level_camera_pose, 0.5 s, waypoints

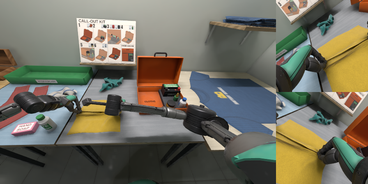R -119 441 324, -14 99 4, 0 -4 100, 0, tips 16 40 124, 24 46 124, 5 47 125, -10 43 56, -22 42 51. L -319 441 323, 14 99 3, 0 3 -100, 0, tips 16 -38 124, 24 -45 124, 7 -51 125, -10 -43 56, -22 -42 51. Base. Head -16 33. Camera 1278, 3 66 75, 100 -4 0
R470610331486599504500496600000t500500500i500500500m500500500r500500500l500500500 L420610331514599503500503400000t500500500i500500500m500500500r500500500l500500500 B500500500 E500500

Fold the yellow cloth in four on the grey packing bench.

R470590334t501515494i498495498m501493496l501499501 L420593333t501483494i497506497m499508495l501501501
